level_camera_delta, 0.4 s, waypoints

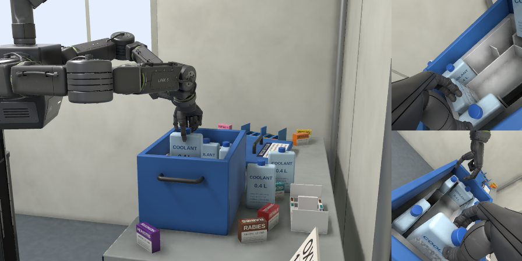R -28 307 1227, 3 99 -10, 23 10 97, 29, tips 14 19 104, 20 60 105, 6 60 105, -8 36 48, -18 34 43. L -40 342 1484, -10 99 0, -97 -10 23, 42, tips 12 -11 105, 20 -66 106, 5 -66 105, -8 -34 50, -18 -34 46. Base. Camera 580, 0 23 97, 100 0 0

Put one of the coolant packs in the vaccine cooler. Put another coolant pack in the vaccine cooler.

R500571501500500500485t502526492i499487497m499486495r500499501l500500500 L519477594501506501512t500505500i500493499m500493500r500500503l500500503 B500500500
